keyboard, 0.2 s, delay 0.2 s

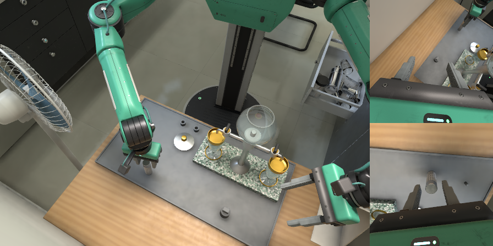R -131 832 375, 1 100 0, -97 1 24, 46. L 235 603 170, -67 74 1, 1 -1 100, 70. Base. Camera 925, 0 84 54, 100 0 0

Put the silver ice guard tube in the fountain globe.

R> w1 x29
